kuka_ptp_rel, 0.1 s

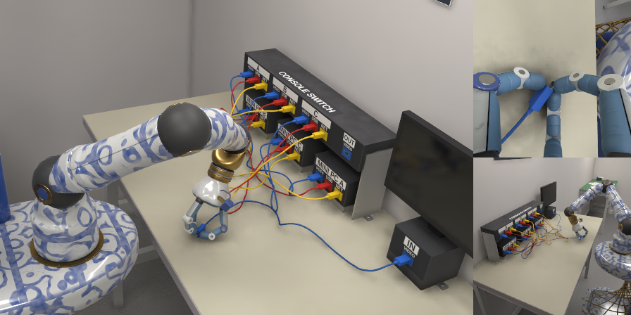R joints 54 52 67 118 -49 84 -99, 344 -67 9, -46 -19 -87, -72 65 25, 11, tips 0 -18 132, 9 6 130, -8 7 131. Torso joints 497. Base. Camera -123 -1023 909, 43 73 -53, 88 -47 7

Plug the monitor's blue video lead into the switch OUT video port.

PTP_REL {A1 0.52, A2 -0.75, A3 0.89, A4 -0.08, A5 0.61, A6 0.19, A7 -0.38}
GRIP(12.5)
